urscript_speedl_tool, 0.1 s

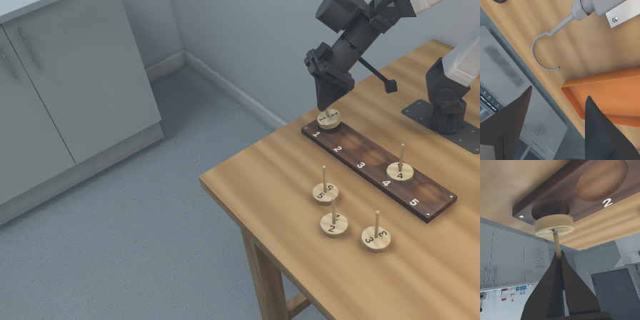R 82 646 828, -67 73 -11, 15 -1 -99, 4. L 467 592 164, -48 83 -28, 88 42 -24, 75. Camera 724, -10 68 73, 99 15 0

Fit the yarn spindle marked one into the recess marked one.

speedl(in_tool([0.021, -0.001, -0.007, -0.04, 0.04, -0.04]), a=5) # right
rq_move(255) # right
speedl(in_tool([0.000, 0.000, 0.000, 0.00, 0.00, 0.00]), a=5) # left
rq_move(0) # left
